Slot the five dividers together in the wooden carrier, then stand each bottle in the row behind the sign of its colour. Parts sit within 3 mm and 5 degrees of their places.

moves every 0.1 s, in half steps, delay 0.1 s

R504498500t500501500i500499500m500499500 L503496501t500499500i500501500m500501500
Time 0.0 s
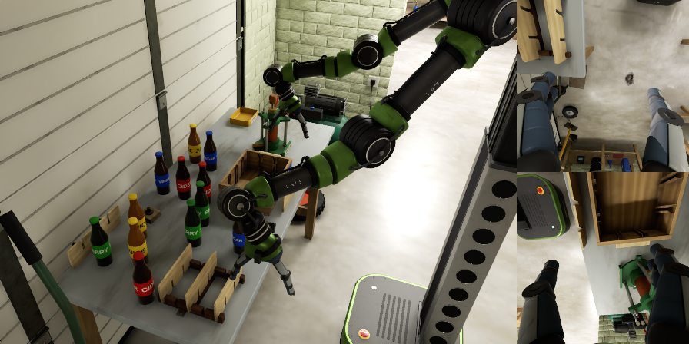C534 R539703620500600500407500536126t500425646i512574647m488574647e602618610 L512704428500600500593500464126t500575645i512426647m488426647e573625467

R502502499502502506500t500509500i500491500m500491500 L506498504498496505500t500491500i500509500m500509500
R501506497502504512500t500512500i500488500m500488500 L508498510496490512500t500488500i500512500m500512500
R505514496505510526500t500511500i500489500m500489500 L513498519493478526500t500489500i500511500m500511500
R512520493506516540500t500510499i500490499m500490499 L519498527490462542500t500489500i500511500m500511500
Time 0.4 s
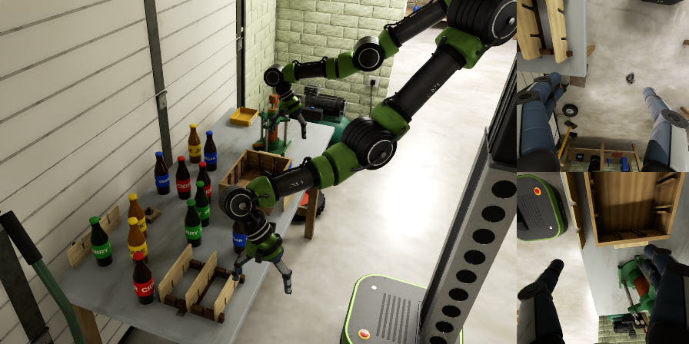C534 R538704620495600501408495538109t500436646i512562647m488562647e606622609 L512704429495600498595504468110t500564646i512437647m488437647e577629469

R525522499508522550500t500511500i500489500m500489500 L525496531492444552500t500489500i500511500m500511500
R540518511509530554500t500511500i500489500m500489500 L526496535495426555500t500489500i500511500m500511500
R567506531503546542500t500512500i500488500m500488500 L523496534504412550500t500489500i500511500m500511500
R592490553494566524500t500511500i500489500m500489500 L518498532512404543500t500489500i500511500m500511500
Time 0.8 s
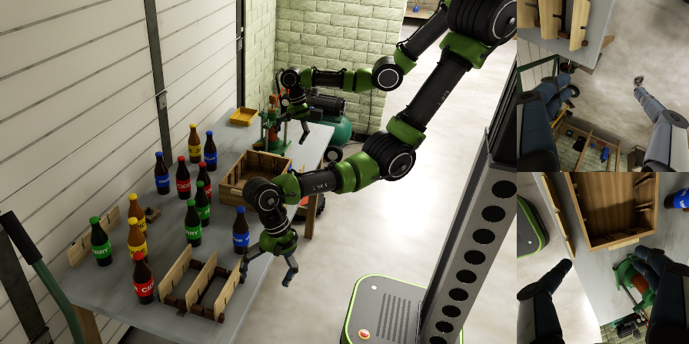C534 R542708621471595509419471550084t500449646i512550647m488550647e628639606 L515704433470595488595530501085t500551646i512450647m488450647e594641475

R609478568483584511500t500504500i500497500m500497500 L515498529521400533500t500489500i500511500m500511500
R614472577477596502500t500514499i500490500m500490500 L512498527526400524500t500489500i500511500m500511500
R614470577473602497500t500504500i500497500m500497500 L512498527531398514500t500489500i500512500m500512500
R612470578472604493500t500514498i500489499m500489499 L512498526536400506500t500488500i500512500m500512500
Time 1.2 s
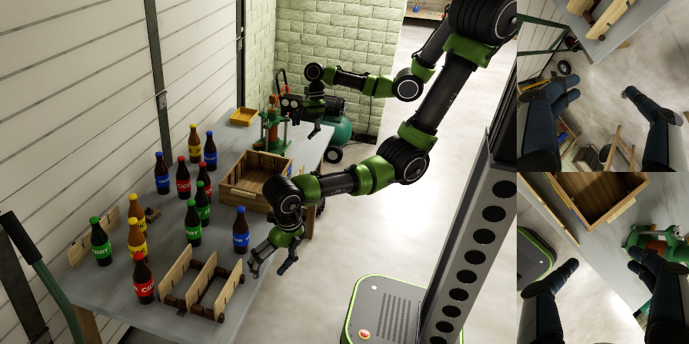C534 R559704632472595513452474584063t500461645i512540647m488540647e646647607 L516704437464591481575541552059t500538646i512463647m488463647e601644477

R612472578470602488500t500496500i500502500m500502500 L514498525539400496500t500488500i500512500m500512500
R611478580468602484500 L514496525542402487500t500487500i500513500m500513500
R611486587469602480500 L512494527543404478500t500495499i500504499m500504499
R612492595472602476500 L512494532544406469500t500487496i500511497m500511497
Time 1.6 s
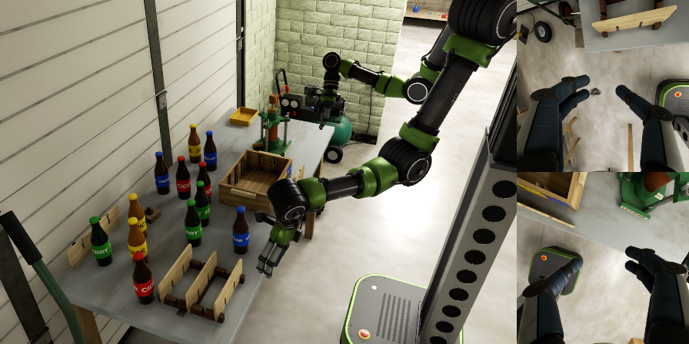C534 R576700644485599509503492600066t500458645i512541647m488541647e656649607 L518704441477596485538523590032t500525646i512476647m488476647e600643475

R614502607475602477500 L513494534539408468500t500496499i500503499m500503499
R612508618480604482500 L516494537534406470500t500488497i500509498m500509498
R608514630487604488500 L518492536522412479500t500502502i500500502m500500502
R601518640493602494500 L517492534513424489500t500495499i500504500m500504500
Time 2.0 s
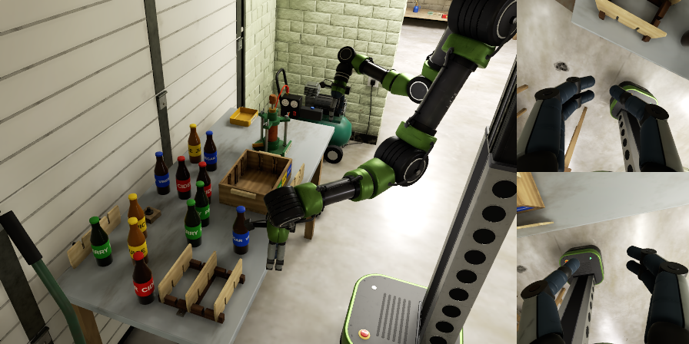C534 R593701661498600500555500583068t500457645i512542647m488542647e660649610 L520703447498600498491502600016t500516644i512482645m488482645e598642473

R596520648499596496500 L514492527507446495500t500506502i500497501m500497501
R588520655501590497500 L511496517504468499500t500504501
R579518661502586499500
R571516663502582499500
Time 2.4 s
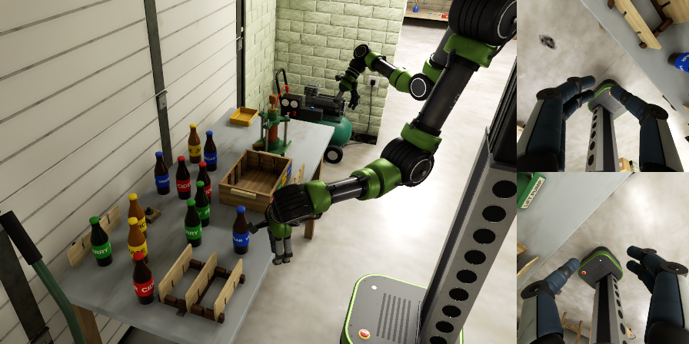C534 R607704684500600499589501546068t500457645i512542647m488542647e662648616 L522702450500600501468500595023t500521645i512480646m488480646e603644476

R566512661502578499500
R562508656504572499500
R554498634504562499500
R542486602504548499500
